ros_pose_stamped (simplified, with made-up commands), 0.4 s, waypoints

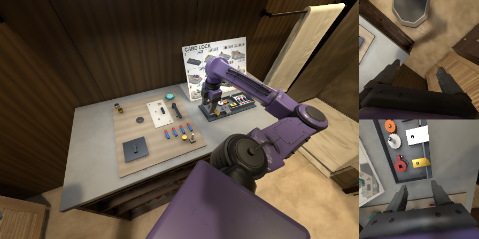R 279 -543 76, 0 -1 -100, -86 51 -1, 60. L 408 190 228, 0 0 -100, 0 100 0, 94. Base. Head -53 49. Camera 97 -62 549, 39 -52 -76, -80 -60 0
right_pose: {position: {x: 0.2786, y: -0.5435, z: 0.0764}, orientation: {x: 0.493, y: -0.870, z: 0.004, w: 0.001}}
right_gripper: {position: 0.0599}
left_pose: {position: {x: 0.4078, y: 0.1905, z: 0.2281}, orientation: {x: -0.001, y: 1.000, z: 0.000, w: 0.000}}
left_gripper: {position: 0.0940}
base: {forward: 0.0000, left: 0.0000, turn_left: 0.000}
head: {pan: -0.924, tilt: 0.862}

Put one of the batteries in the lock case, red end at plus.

right_pose: {position: {x: 0.3008, y: -0.4289, z: 0.0583}, orientation: {x: 0.497, y: -0.868, z: -0.001, w: 0.001}}
left_pose: {position: {x: 0.4079, y: 0.1905, z: 0.2281}, orientation: {x: -0.001, y: 1.000, z: 0.000, w: 0.001}}
